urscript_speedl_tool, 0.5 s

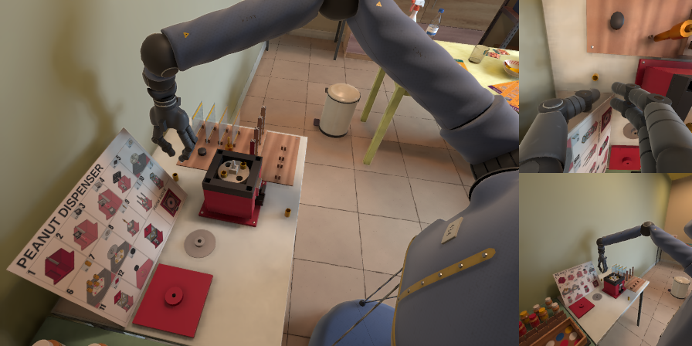R -229 648 668, 2 100 -1, 98 -2 -19, 17, tips 0 -21 177, 15 19 178, -15 19 178. Base. Camera 788, 4 74 67, 100 -5 0

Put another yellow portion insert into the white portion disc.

speedl(in_tool([0.003, -0.058, 0.141, 0.01, 0.01, 0.00]), a=5)
rq_move(226)
set_thumb([0.000, 0.000, 0.000])
set_index([0.000, 0.000, 0.000])
set_middle([0.000, 0.000, 0.000])
set_base([0.000, 0.000, 0.000])
